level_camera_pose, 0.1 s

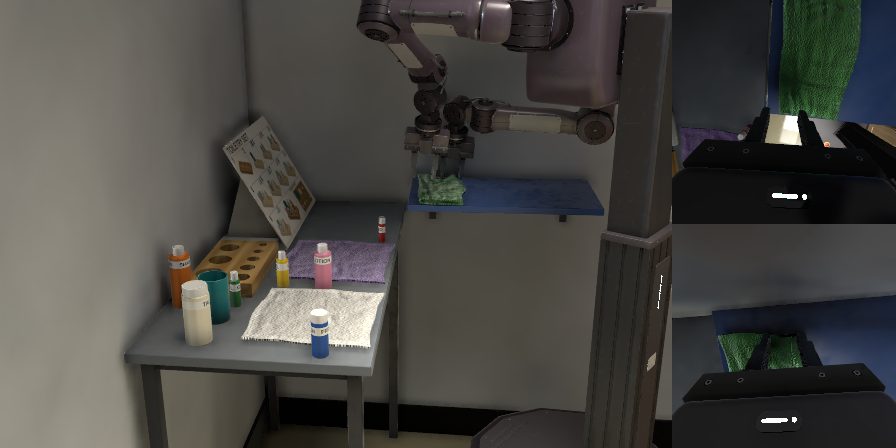R 318 589 2148, -3 96 27, 99 7 -14, 38. L 218 527 1948, -4 98 22, 99 7 -14, 40. Base. Camera 688, -1 32 95, 100 2 0
R579647787497596527599507486038 L554632737496598522599507486040 B500500500

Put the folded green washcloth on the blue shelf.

R580647787497596527599507486038
